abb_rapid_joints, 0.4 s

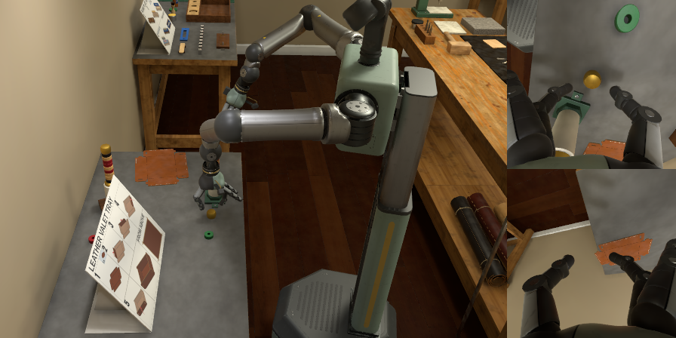R joints 102 55 -119 110 -53 -18 45, 587 -288 184, 41 4 -91, -9 100 0, 53, tips 0 -36 145, 23 103 129, 0 35 146, -23 101 131. L joints 92 20 -125 89 -56 3 13, 529 130 62, -1 1 -100, 82 57 0, 57, tips 0 38 145, 23 -103 129, 0 -37 146, -23 -102 129. Torso joints 805. Base. Camera 115 1545 1291, 15 -80 -59, -98 -21 4
T_ROB_R: MoveAbsJ [101.7,55.1,-118.8,109.7,-52.7,-18.0,44.8], vmax, fine, tool0;
T_ROB_R: g_MoveTo 53.5;
T_ROB_R: Set_thumb [0.0,-36.2,144.7];
T_ROB_R: Set_index [23.0,102.9,129.0];
T_ROB_R: Set_middle [0.0,35.0,146.0];
T_ROB_R: Set_ring [-23.0,100.7,130.9];
T_ROB_L: MoveAbsJ [91.7,19.9,-125.0,88.6,-55.9,2.6,13.3], vmax, fine, tool0;
T_ROB_L: g_MoveTo 57.1;
T_ROB_L: Set_thumb [0.0,37.9,144.6];
T_ROB_L: Set_index [23.0,-102.8,129.0];
T_ROB_L: Set_middle [0.0,-36.9,146.2];
T_ROB_L: Set_ring [-23.0,-102.5,129.3];
Set_torso [804.9];
Set_base [0.0,0.0,0.0];

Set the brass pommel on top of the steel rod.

T_ROB_R: MoveAbsJ [100.9,54.7,-119.5,109.2,-51.5,-18.5,44.3], vmax, fine, tool0;
T_ROB_R: g_MoveTo 54.5;
T_ROB_R: Set_thumb [0.0,-36.2,144.6];
T_ROB_R: Set_index [23.0,102.8,129.1];
T_ROB_R: Set_middle [0.0,35.3,146.1];
T_ROB_R: Set_ring [-23.0,103.6,129.0];
T_ROB_L: MoveAbsJ [88.8,18.8,-125.8,85.7,-54.1,1.5,12.1], vmax, fine, tool0;
T_ROB_L: g_MoveTo 46.7;
T_ROB_L: Set_thumb [0.0,32.9,144.6];
T_ROB_L: Set_index [23.0,-102.5,128.9];
T_ROB_L: Set_middle [0.0,-31.9,146.2];
T_ROB_L: Set_ring [-23.0,-102.6,129.3];
Set_torso [813.2];
Set_base [0.0,0.1,0.0];
